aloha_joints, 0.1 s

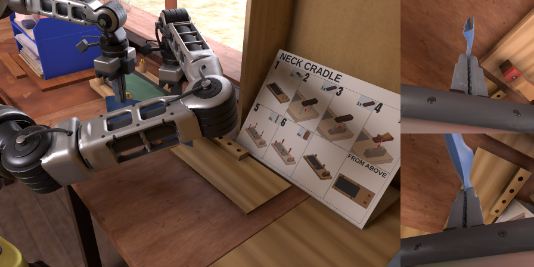R joints 112 52 -95 100 -74 100 -55, 435 -242 1067, 0 0 -100, 97 24 0, 2. L joints 125 -5 -108 76 -51 81 167, 399 -89 1067, 0 0 -100, 100 8 0, 2. Torso joints 392. Base. Camera -232 -684 1517, 73 41 -56, 49 -87 1
[2.181, -0.083, -1.891, 1.334, -0.884, 1.409, 2.912, 0.02, 1.960, 0.901, -1.656, 1.743, -1.291, 1.747, -0.956, 0.02, 0.392, 0.000, 0.000, 0.000]

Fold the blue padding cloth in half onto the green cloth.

[2.181, -0.073, -1.893, 1.338, -0.885, 1.412, 2.907, 0.04, 1.961, 0.891, -1.655, 1.738, -1.289, 1.747, -0.942, 0.04, 0.392, 0.000, 0.000, 0.000]
